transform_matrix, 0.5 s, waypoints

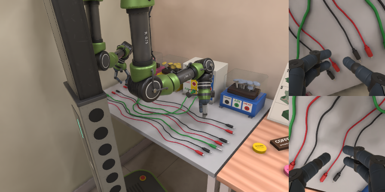R 382 -211 89, 12 9 -99, 62 77 15, 22, tips 0 -20 145, 12 19 147, -12 19 146. L 234 409 91, 8 0 -100, -91 40 -7, 21, tips 0 19 145, 12 -18 146, -12 -18 147. Base. Camera -267 -834 701, 41 77 -49, 86 -51 -10
right matrix: -0.774 0.621 0.122 0.382 0.632 0.769 0.094 -0.211 -0.035 0.150 -0.988 0.089; gripper: 0.022; thumb: 0.000 -0.020 0.145; index: 0.012 0.019 0.147; middle: -0.012 0.019 0.146
left matrix: -0.398 -0.914 0.077 0.234 -0.917 0.399 -0.004 0.409 -0.027 -0.073 -0.997 0.091; gripper: 0.021; thumb: 0.000 0.019 0.145; index: 0.012 -0.018 0.146; middle: -0.012 -0.018 0.147
base: 0.000 0.000 0.000

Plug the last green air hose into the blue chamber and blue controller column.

right matrix: -0.390 0.918 0.074 0.314 0.920 0.391 -0.012 -0.329 -0.040 0.063 -0.997 0.059; thumb: 0.000 -0.021 0.146; middle: -0.012 0.018 0.146
left matrix: 0.079 -0.996 0.033 0.120 -0.996 -0.078 0.032 0.435 -0.030 -0.035 -0.999 0.061; middle: -0.012 -0.018 0.146
